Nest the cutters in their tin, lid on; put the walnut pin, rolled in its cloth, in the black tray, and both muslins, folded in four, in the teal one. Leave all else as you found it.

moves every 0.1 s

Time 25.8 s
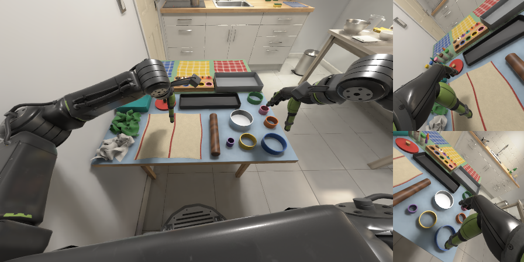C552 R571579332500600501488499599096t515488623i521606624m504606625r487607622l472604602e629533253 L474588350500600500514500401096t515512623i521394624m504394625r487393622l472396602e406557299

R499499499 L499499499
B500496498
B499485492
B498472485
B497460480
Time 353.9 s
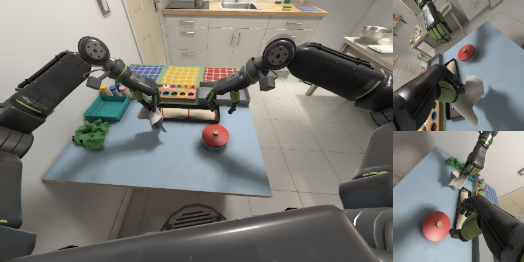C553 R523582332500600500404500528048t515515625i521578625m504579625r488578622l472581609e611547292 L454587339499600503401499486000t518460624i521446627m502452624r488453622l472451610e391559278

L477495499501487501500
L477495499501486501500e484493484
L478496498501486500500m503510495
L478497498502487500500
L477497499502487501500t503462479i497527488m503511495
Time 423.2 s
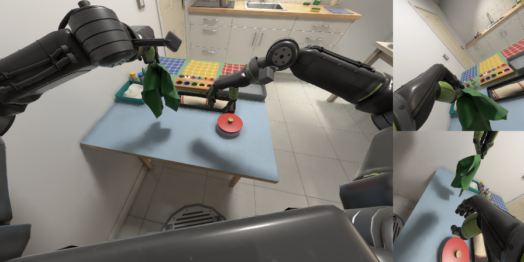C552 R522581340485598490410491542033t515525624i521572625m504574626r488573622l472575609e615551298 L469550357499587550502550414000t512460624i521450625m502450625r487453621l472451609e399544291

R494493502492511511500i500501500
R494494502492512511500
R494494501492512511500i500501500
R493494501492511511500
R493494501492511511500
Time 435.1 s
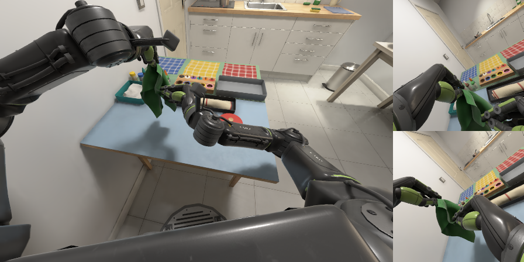C552 R475568345408511539539499592000t512549623i522546624m503549626r488547622l472549610e577595308 L468550357501587550503550413000t512460624i521451625m502450625r487453621l472451609e399544290

R508497497501500495500 L495500498499501494500
R510497497501499494500 L493501498498502492500
R511495496502498492500 L493501497498502491500
R512493496502498491500e514481505 L492502496498502489500
R513492496502499490500 L493503496497503487500
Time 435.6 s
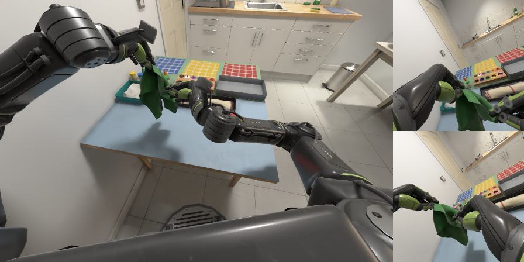C552 R481566344410522537536491593000t512550622i522546624m503550626r488547622l472549610e583589310 L465552356518587546508545411000t512460624i521451625m502450625r487453621l472451609e393549286

R512491497502499489500 L495504495497503487500
R511490497502498488500 L497505495497503487500
R510490497502498489500 L498506495497503487500
R509489498503498489500 L498507495497503487500
R508487498503499489500 L499508494497503486500
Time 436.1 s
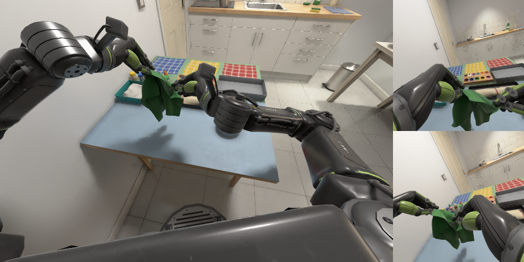C552 R486562342415538536531481593000t512550622i522546624m503550626r488547622l472549610e589578312 L464555354540583540513538409000t512460624i521451625m502449625r487453621l472451609e386557279

R508485498502499489500e505474505 L500508494497503486500e489511487
R507483498502498489500 L500509495497503487500
R507482499502498489500 L500509495497503487500
R505483500502498488500 L501508495496503487500
R503483500502499488500 L501507496497503487500
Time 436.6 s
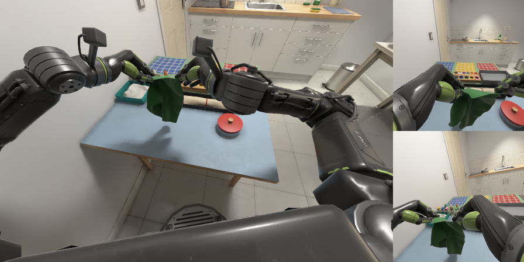C552 R490555342424554535523471593000t512551622i522546624m503550626r488547622l472549610e591565315 L465560351562572532516529406000t512460624i521451625m502449625r487453621l472451609e382564272

R501483500502499489500 L502507496497502486500
R500484500503498489500 L502506496497502487500
R499484500503498489500 L504505496497503487500
R498484500502499489500 L505505496497503487500
R496484500502499489500 L506506496497503487500
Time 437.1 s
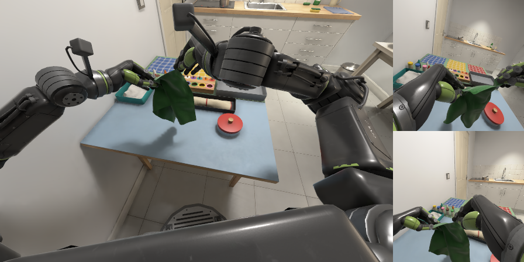C552 R490546343437569536512463592000t512551622i522546624m503550626r488547622l472549610e587553318 L467563349581553524517518403000t512460624i521451625m502449625r487453621l472451609e380570266

R494484501502498489500e489475503 L507505496497503487500
R494485501502498490500 L507504496497502488500e499507495
R495487500502499492500 L507503496498502490500e500506496
R496490500502499494500 L506501497498502492500
R496493500501499495500 L505502498498502493500
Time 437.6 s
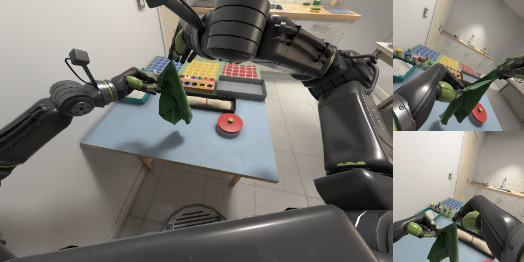C552 R487540344448577537503458591000t512551622i522546624m503551627r488547622l472549610e581543319 L471565347591537519516510402000t511460624i521451625m502449625r487453621l472451609e380575264

R497493500501500496500 L504500498499501495500
R499495500501500497500 L503500498
R500497499 L502500499500500499500
hold
L501499499
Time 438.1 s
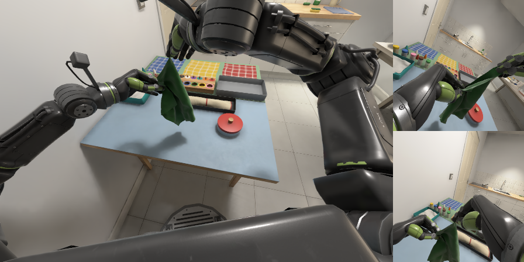C552 R486539344451579537501458591000t512551622i522546624m503551627r488547622l473549610e579540319 L472565347592534518516509402000t511460624i521451625m502449625r487453621l472451609e380576263

hold
hold
hold
L502499499
hold
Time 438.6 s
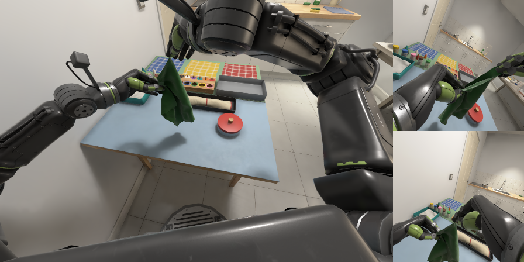C552 R486539344451579537502458591000t512551622i522546624m503551627r488547622l473549610e579540319 L472565347592534518516509402000t511460624i521451625m502449625r487453621l472451609e380576264

hold
hold
hold
hold
hold
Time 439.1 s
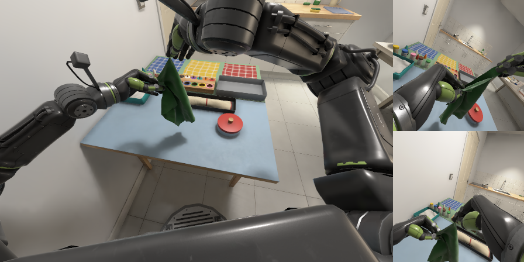C552 R486539344451579537502458591000t512551622i522546624m503551627r488547622l473549610e579540319 L472565347592534518516509402000t511460624i521451625m502449625r487453621l472451609e380576264

hold
hold
hold
hold
hold
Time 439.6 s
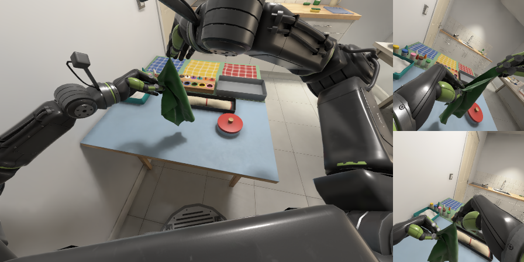C552 R486539344451579537502458591000t512551622i522546624m503551627r488547622l473549610e579540319 L472565347592534518516509402000t511460624i521451625m502449625r487453621l472451609e380576264

hold
Ri496480489
Lt508468484i498517492m502507496r500497501l499497500
Lt505489494i499500498m502495498r500491501l498490501
Lt504512500i500483500m501483500r500481501l499479501
Lt504519501i500478500m501486499r500481500l501478500
Lt504524502i500478499m500483500r501487499l502485499
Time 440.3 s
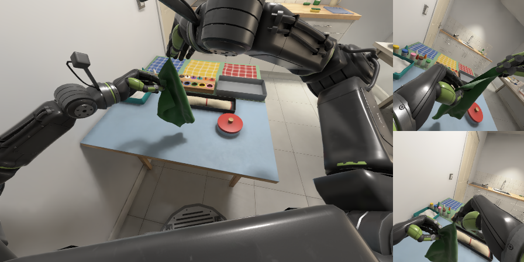C552 R486539344451578538502458591000t512551622i522546624m503551627r488547622l473549610e579540319 L472565347592534518516509402016t515467623i521437625m504436625r487437622l471432611e380576264

Lt501512501i500489500m500491500r500491499
Lt500504500i500498500m500495501
Ll500499500
Lt499499500
hold
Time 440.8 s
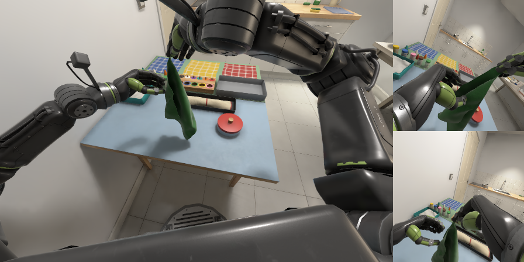C552 R486539344451579537502458591000t512551622i522546624m503551627r488547622l473549610e579540319 L472565347592534518516509402037t515479624i521428625m504427625r487428621l472426610e380576264

hold
hold
hold
hold
L500499499
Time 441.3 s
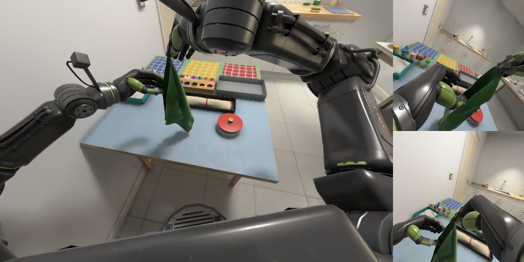C552 R486539344451579537502458591000t512551622i522546624m503551627r488547622l473549610e579540319 L472565347592534518516509402037t515479624i521428625m504427625r487428621l472425610e380576264

L498499499
L495500500
L492501500
L489503500
L486504501
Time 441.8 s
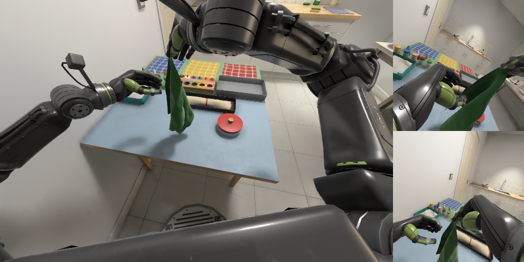C552 R486539344451579537502458591000t512551622i522546624m503551627r488547622l473549610e579540319 L469566347592534518516509402037t515479624i521428625m504427625r487428621l472425610e379575261

L484507501
L484510500
L487515499500500499500
L490519499500500498500
L493520499
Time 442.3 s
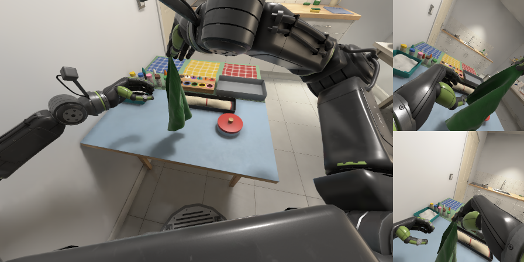C552 R482537343451579538502458591000t512551622i522546624m503551627r488547622l473549610e575538319 L456572348593533518516509402037t515479624i521428625m504427625r487428621l472425610e371573255

L495518499501501499500
L496515499501501499500
L496512499500500499500
L498508498
L499505498
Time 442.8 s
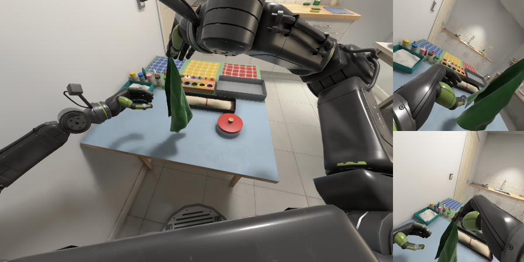C552 R482537343451579538502458591000t512551622i522546624m503551627r488547622l473549610e575538319 L453580347593531517515509402037t515479624i521428625m504427625r487428621l472425610e371576252

L500502499
hold
hold
hold
hold
